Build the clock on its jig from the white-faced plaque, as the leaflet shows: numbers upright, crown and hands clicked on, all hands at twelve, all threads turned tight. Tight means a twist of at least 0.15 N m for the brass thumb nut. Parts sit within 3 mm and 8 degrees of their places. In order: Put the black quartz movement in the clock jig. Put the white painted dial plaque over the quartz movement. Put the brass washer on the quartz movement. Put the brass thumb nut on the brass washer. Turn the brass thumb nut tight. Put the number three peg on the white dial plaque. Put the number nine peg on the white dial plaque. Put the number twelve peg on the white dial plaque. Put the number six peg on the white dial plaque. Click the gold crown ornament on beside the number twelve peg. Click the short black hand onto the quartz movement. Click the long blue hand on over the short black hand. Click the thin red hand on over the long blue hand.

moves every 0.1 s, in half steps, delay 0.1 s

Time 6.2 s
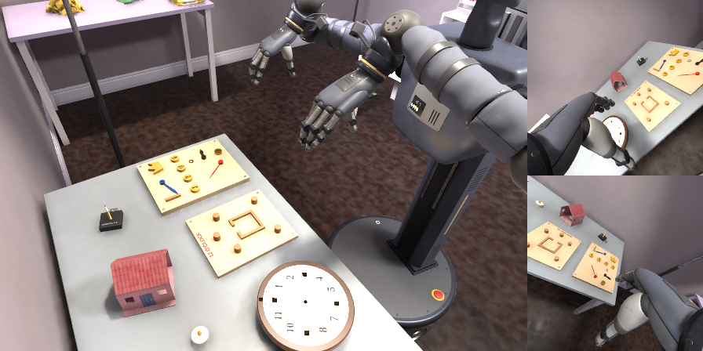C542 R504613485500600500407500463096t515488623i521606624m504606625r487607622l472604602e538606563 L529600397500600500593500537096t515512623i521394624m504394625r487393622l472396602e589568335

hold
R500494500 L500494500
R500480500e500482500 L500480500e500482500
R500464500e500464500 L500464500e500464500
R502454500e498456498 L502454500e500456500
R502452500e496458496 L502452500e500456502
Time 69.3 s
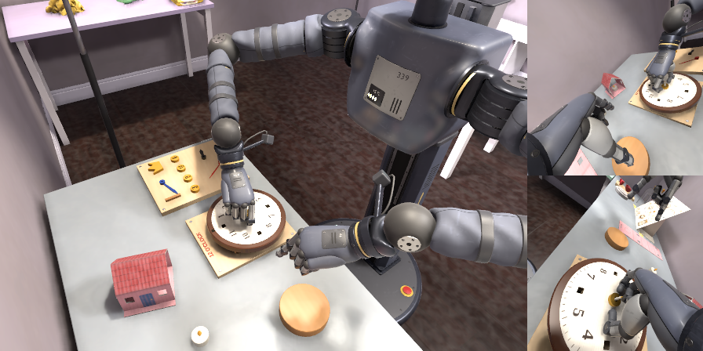C542 R484668400499600500536501407021t517522606i517572607m506543574r490540566l479539559e467600498 L517638348486596523599516496064t515507624i515401626m506456574r490460566l478461559e623582313

R504500498500422498500e507542460
R504502500500404500500
R502500500500392500500
R502498496500386500500
R502500498500384500500e512494391
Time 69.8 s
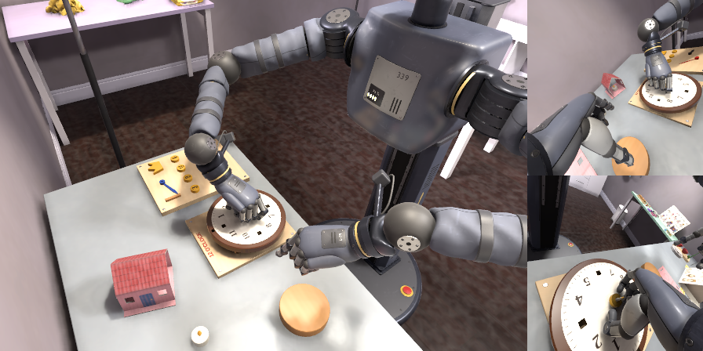C542 R485668400500600500594500467021t517522606i517572607m506543574r490540566l479539559e468607484 L517638348486596523599515496064t515507624i515401626m506456574r490460566l478461559e623582313

R502502500500384502500e514476393
R502502500502392502500t501505500i501495500
R500504502502408502500
R500504502502434502500t500504500i500495500e516488451
R498502502502468502500t500502500i500495500
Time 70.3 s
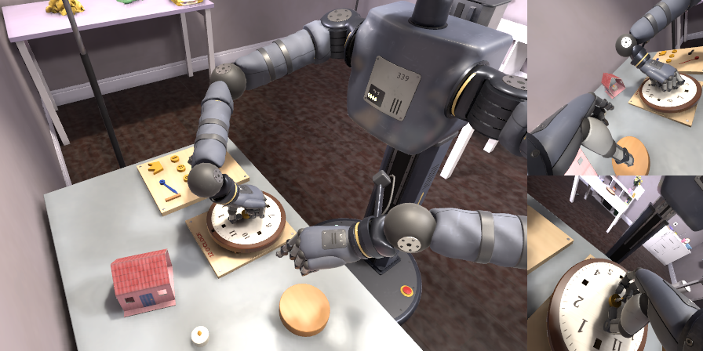C542 R486669399501600500584500554015t517525606i517568607m506543574r490540566l479539559e472604458 L517638348486596523599515496064t515507624i515401626m506456574r490460566l478461559e623582313

R498500500500492502500i501495500
Rt500502500i500495500
Ri500501500
R498500500500514500500t500501499i500498499
R498502500500544500500t500504498i501494497m500500497r500500497l500500498
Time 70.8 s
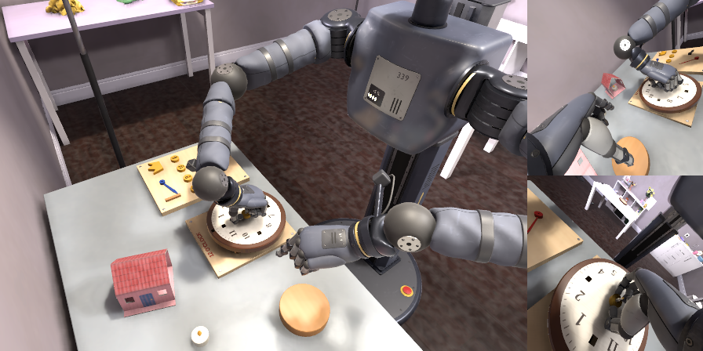C542 R485669399500600500576500565011t517528607i518564608m506543574r490540566l479539559e473603455 L517638348486596523599516496064t515507624i515401626m506456574r490460566l478461559e623582313

R498502500500574500500t501506497i502491496l501500497
R498500500500598500500m500500497r500500497e478508579
R496500502500612500500t501507498i501491497m500500497r500500497l501501497
R496500502500616500500m500500497r500500497
R496500502498614500500m500500497r500500497l500500498e488500607
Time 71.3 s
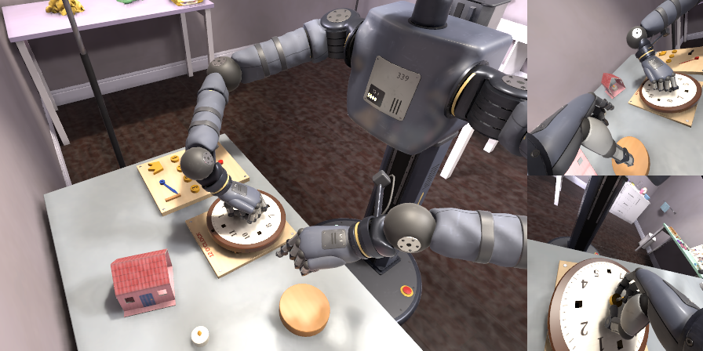C542 R485669399499600501599501487009t517529606i518563608m507544569r491540562l479540556e469605471 L517638348486596523599516496064t515507624i515401626m506456574r490460566l478461559e623582313

R496500502498610500500m500500497r500500497l500500498
R498500502498602500500
R498500502498588500500m500500497r499501498l500501498
R498502502498576500500
R498502502500572500500
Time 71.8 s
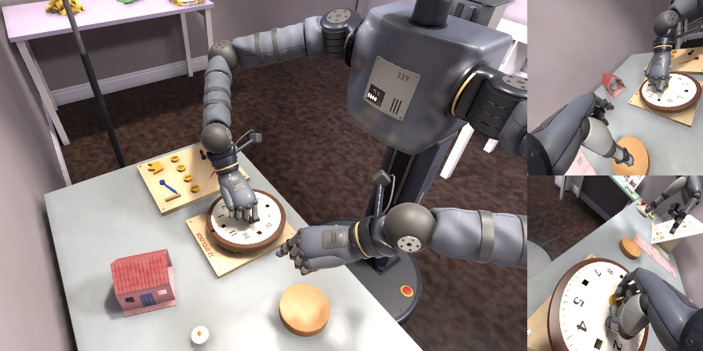C542 R484669399500600501554501416009t517529606i518563608m507544566r490540558l479540553e467604495 L517638348486596523599516496064t515507624i515401626m506456574r490460566l478461559e623582313

R500502504500570500500m500501498r500501499l500501499
R500502504500570500500
R500502502500570500500
R500502502500578500500r500501499
R500502504500588500500
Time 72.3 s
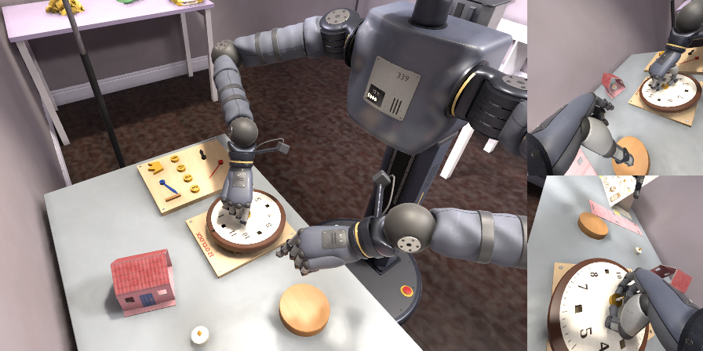C542 R484669400500600501483501401009t517530606i518563608m507545563r490541557l478541551e469606501 L517638348486596523599516496064t515507624i515401626m506456574r490460566l478461559e623582313

R500502504500598502500
R500502502500608502500
R502500502500608500500
R502500502500596500500e524548418
R502500502502574500500t500504498i501494497r500501500
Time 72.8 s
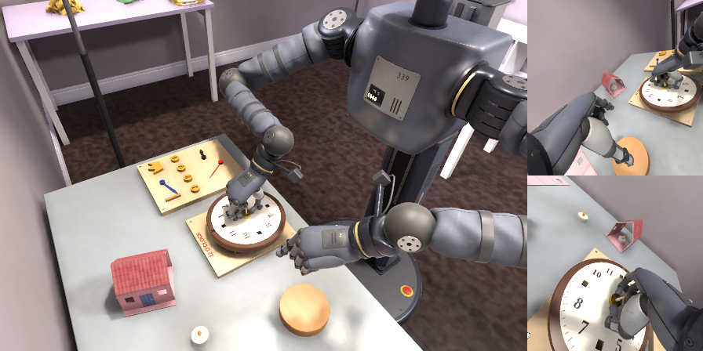C542 R484669400500600499410500456009t518530607i518563608m507545563r490542556l478541551e474622489 L517638348486596523599516496064t515507624i515401626m506456574r490460566l478461559e623582313

R500500502502538500500t500501499i500499499r500501500
Rt500499500i500501500r500499500
Rt500497500i500502500r500499500
R500500500502500500500t500496501i500503500
Rt499495500i499506500m500500501r500500501l500500501
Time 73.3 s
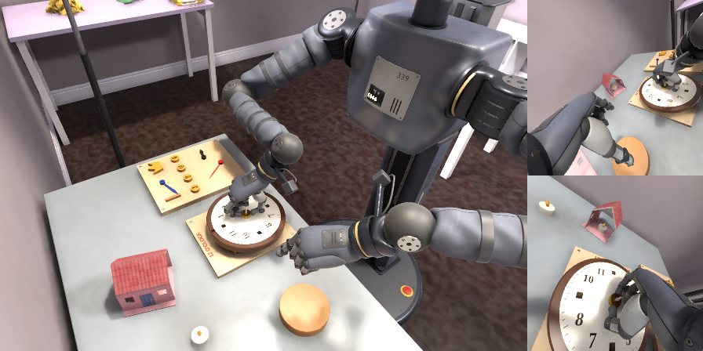C542 R485669401500600500402500479012t518528607i518565608m507545563r490542556l478541551e477626480 L517638348486596523599516496064t515507624i515401626m506456574r490460566l478461559e623582313

R500500500500500500500t499495500i499506500m500499506r500500503
Rt499497499m500498507r500499503l500498505
Rm500499507r500499507l500499503
Rm500500506
Rl501499503
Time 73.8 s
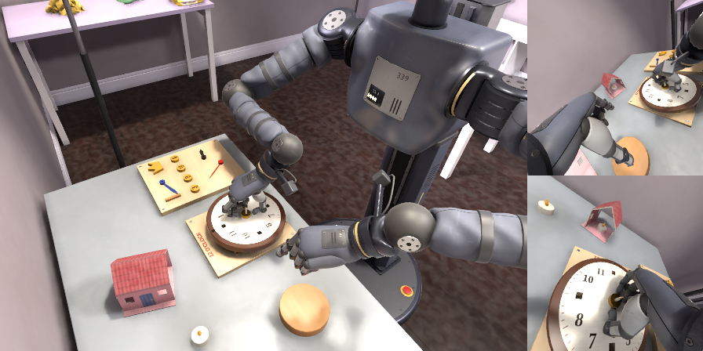C542 R484669401500600500402500480020t517522606i517572608m507543570r490541561l478540555e477626480 L517638348486596523599516496064t515507624i515401626m506456574r490460566l478461559e623582313

Rr500500502
R500500500500490500500r500500502l501499503
R500498500500462500500
R498496500500432500500l500500501
R498496500500406500500l500500501e474446578
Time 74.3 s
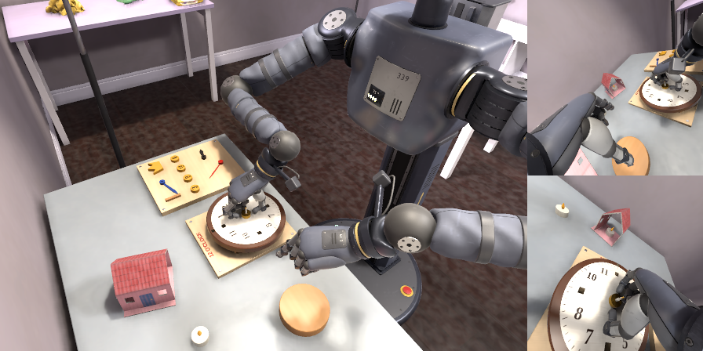C542 R484669400500600500408500461021t517522606i517572608m507543574r490540566l479539559e476625483 L517638348486596523599516496064t515507624i515401626m506456574r490460566l478461559e623582313

R500496500500392500500
R500496498498390498500
R500498498498394498500e479428544
R498498498498410500500
R496498498498426500500
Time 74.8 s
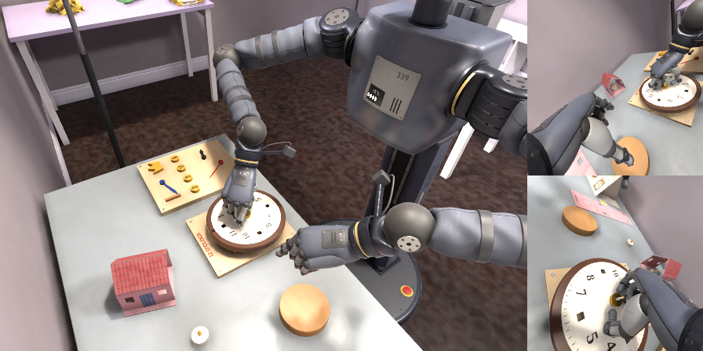C542 R484669400499600501481501402021t517522606i517572608m507543574r490540566l479539559e470609500 L517638348486596523599515496064t515507624i515401626m506456574r490460566l478461559e623582313

R498498498500432498500
R498498498500432498500
R500498498500432500500
R500498498498432500500
R502498498498426500500e507538466
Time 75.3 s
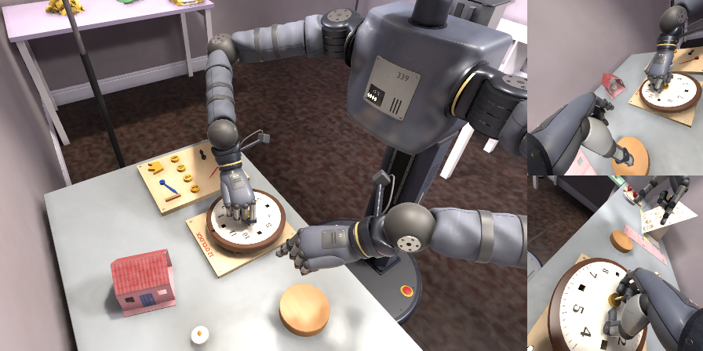C542 R484668400499600501544501410021t517522606i517572608m507543574r490540566l479539559e467600497 L517638348486596523599516496064t515507624i515401626m506456574r490460566l478461559e623582313

R504502500500410500500
R504502500502396500500m500500501
R502498496502388500500
R502500496500384500500
R502502500500382500500e516490393
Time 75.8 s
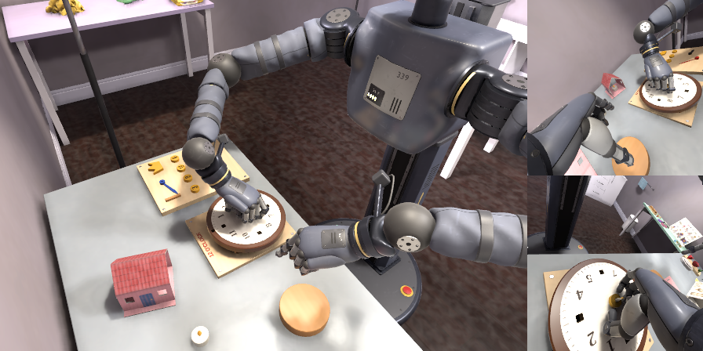C542 R485668399500600500598500481021t517522606i517572608m507543574r490540566l479539559e468607479 L517638348486596523599515496064t515507624i515401626m506456574r490460566l478461559e623582313

R502502502502388502500t501505500i501495500e518474397
R500502502502402502500
R500504502502424502500t500504500i500495500
R500504502502458502500t500502500i501495500
R498500500t499497500i500495500
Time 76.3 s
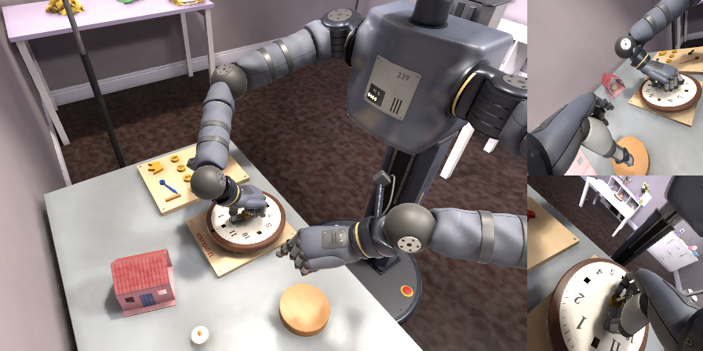C542 R486669399500600500577500564013t517526606i517566608m507543575r490540566l479539559e473604456 L517638348486596523599516496064t515507624i515401626m506456574r490460566l478461559e623582313

Ri501495500
Rt500500499i500498499
Rt501505499i501496497m500500498r500500498l500501499
Rt501508498i501493496m500500497r500500497l501500497
Rt500507498m500500497l501500497
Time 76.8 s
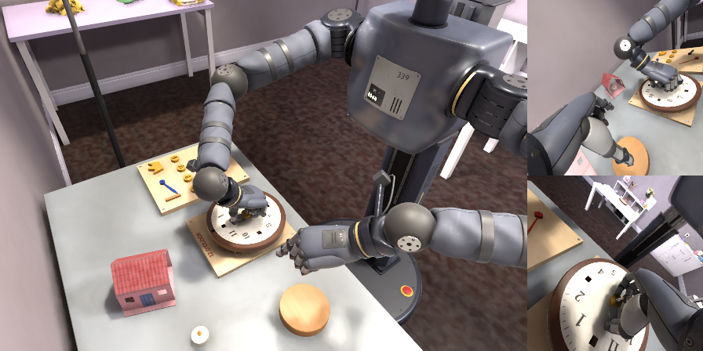C542 R485669400500600500576500565011t517527606i518563608m507543573r490541565l479539559e474603455 L517638348486596523599516496064t515507624i515401626m506456574r490460566l478461559e623582313

R498500500500508500500t500507498i501492496m500500497r500500497l501500497
R498500500500534500500i502491496m500500497r500500497e490498519
R500500500500566500500t501506498i502491497m500500497l500500498
R498500500498592500500m500500497r500500497l500500498
R498502500498608500500m500500497l500500498e479514595
